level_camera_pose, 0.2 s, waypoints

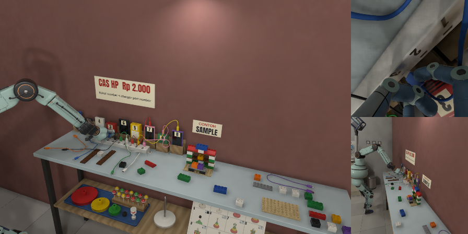R -408 789 1463, 30 64 71, 6 -75 65, 25, tips 0 27 98, 14 8 131, -16 8 132. Base. Camera 829, 1 39 92, 100 -4 0
R398697616530564571506425565025t500500500i500500500m500500500 B500500500

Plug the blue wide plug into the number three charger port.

R398697616530568567507428569009i492498496m509497495
